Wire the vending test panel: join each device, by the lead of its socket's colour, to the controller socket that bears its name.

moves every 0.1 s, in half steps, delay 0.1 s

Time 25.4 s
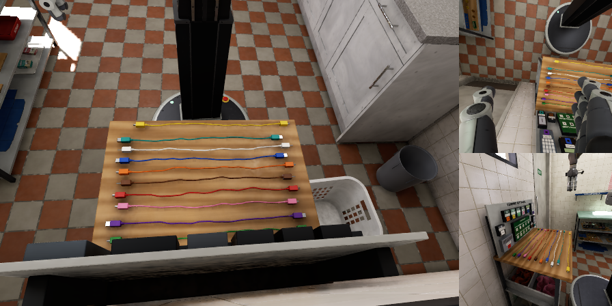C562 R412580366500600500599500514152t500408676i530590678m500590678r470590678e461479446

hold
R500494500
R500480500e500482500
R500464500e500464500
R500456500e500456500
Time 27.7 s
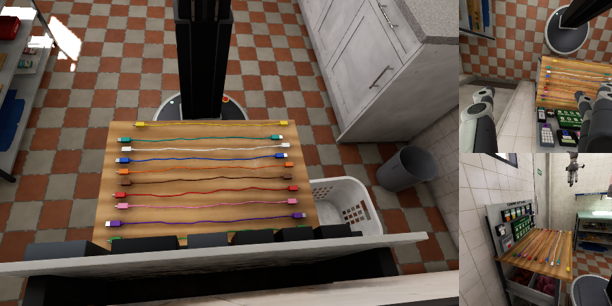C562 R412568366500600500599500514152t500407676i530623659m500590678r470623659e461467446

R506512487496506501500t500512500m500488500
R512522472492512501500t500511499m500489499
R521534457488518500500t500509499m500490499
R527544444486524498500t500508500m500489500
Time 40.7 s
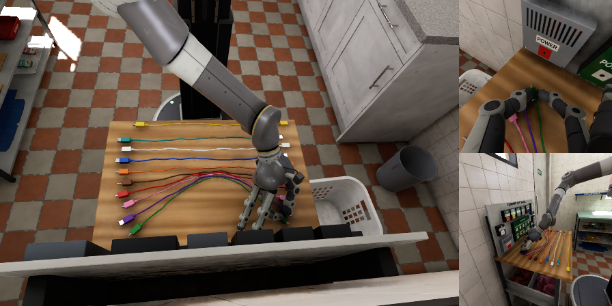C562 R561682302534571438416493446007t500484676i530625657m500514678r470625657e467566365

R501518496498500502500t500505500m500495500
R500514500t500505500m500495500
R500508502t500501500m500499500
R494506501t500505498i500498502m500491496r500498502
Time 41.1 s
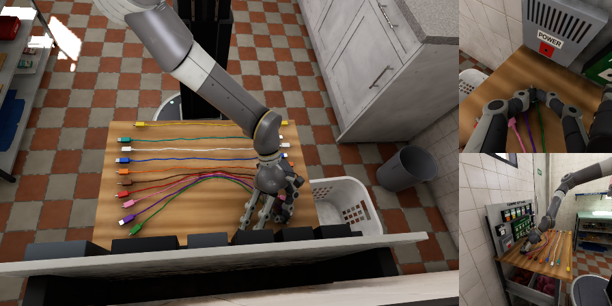C562 R562685301533571438416492446000t500489676i530625657m500510678r470625657e469569365

R488506498t500511495i500495505m500481491r500495505
R482506498t500518491i500493506m500472485r500493506
R476506499500500500500i500492507m500472485r500492507
R473506497i500492506r500492506
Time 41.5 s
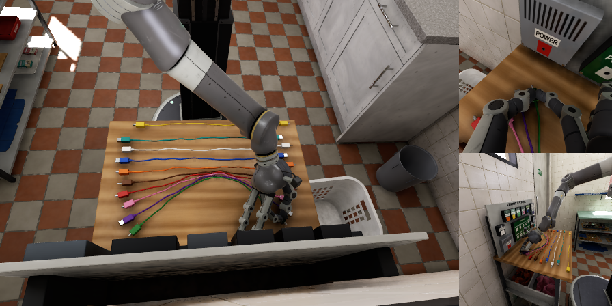C562 R560685301533571437416492446000t500490675i530619662m500508678r470619662e467569366

R475506497i500492506r500492506
R480506499i500492506r500492506
R482506498i500492505r500492505e489504506
R488500500e492500503
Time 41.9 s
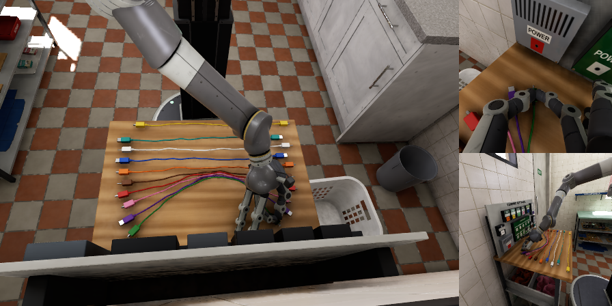C562 R556685301534570437416492446000t500490675i530611668m500507677r470611668e464569367

R492492501i500498501r500498501e494488501
R487480506504500499500t500510495i500506496m500483491r500506496e484478504
R480472515505500495500t500496499i500514490m500501497r500514490e471470510
R473472522507500493500t500486501i500514490m500514501r500514490
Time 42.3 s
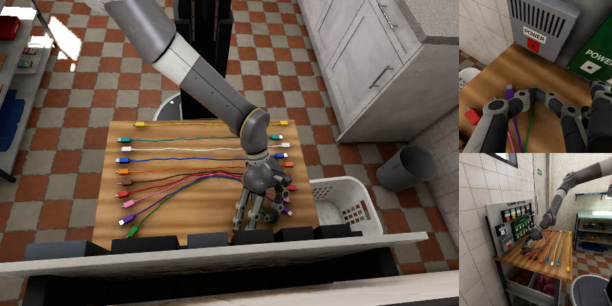C562 R553682302534571439416494446000t500490675i530609669m500507677r470609669e461567368

R471476522509498493500t500486501i500512490m500515501r500512490
R476482517509498495500i500508493r500508493
R481488513505498495500
R491492507i500503497r500503497
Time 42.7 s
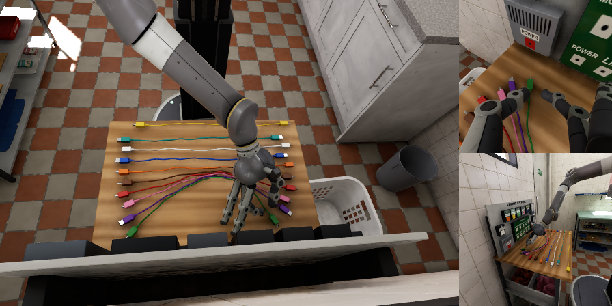C562 R547677306538573443416501445021t500477676i530620661m500521678r470620661e454559371

R498496502502500500500i500503497r500503497
R502500500
Ri500503497r500503497
hold
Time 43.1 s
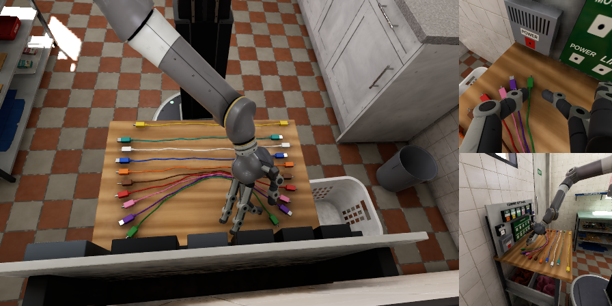C562 R547676307538573444416502445024t500476676i530619662m500523678r470619662e453558371

R505504495500506500500i500503497r500503497
R513510490498512500500i500503497r500503497
R524516487498522500500i500503497r500503497
R532522484500528500500
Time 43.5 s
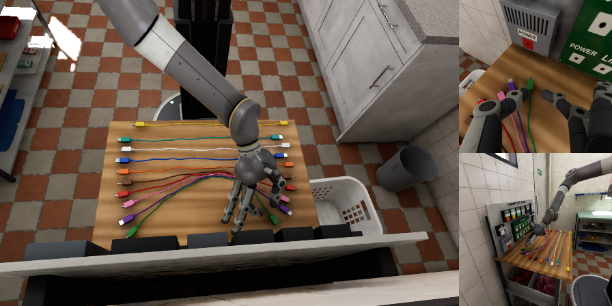C562 R548677306536573442414502449024t500476676i530617663m500523678r470617663e455560371

R532526484500526500500
R524530487498522500500
R511530492498514500500
R504528497r500506495
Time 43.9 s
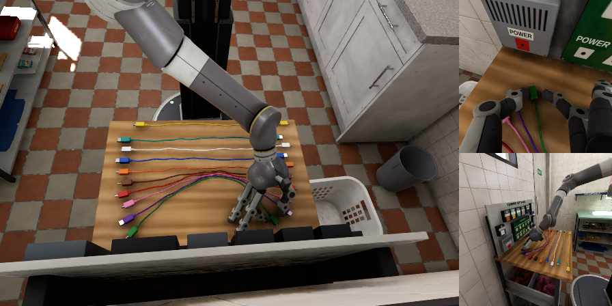C562 R555684302524573436405502467024t500475676i530616665m500523678r470616665e464570367

R502522502i500506495
R498520502t500504500i500509492m500496500r500508493e499516504
R494516501t500505500m500495500e491516507
R490510499r500504496e483514510
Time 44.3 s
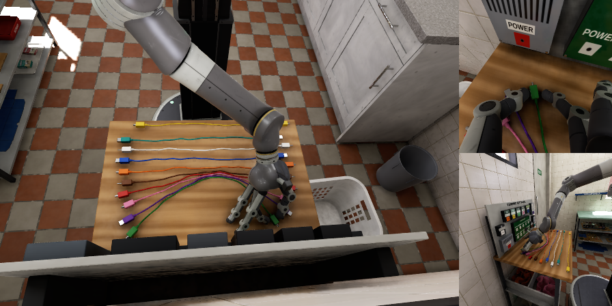C562 R555687302521573435405499468021t500476676i530618662m500521678r470622660e467574367

Rt500505500m500495500
Rt500505500m500495500
Rt500505500m500495500
Rt500504498m500496498
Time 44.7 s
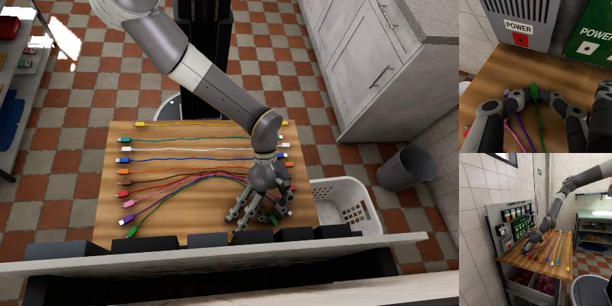C562 R554687301522573435405500468014t500479676i530620661m500516678r470623659e466574367

Rt500511495i500502498m500485493r500499501
Rt500517492i500498502m500476488r500495504
Rt500519492i500494504m500473487r500491507
Ri500493505r500489509
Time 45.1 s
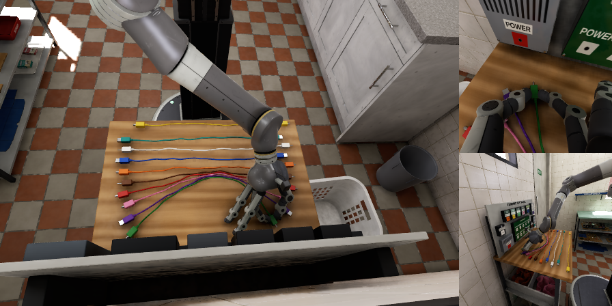C562 R554687301521573435405499468010t500481675i530618663m500514677r470622660e466574367

R498504500i500493505r500489508
R500496500i500492505r500490508
R500478500501502492500i500492505r500490507
R494458501501506494500i500492505r500492506
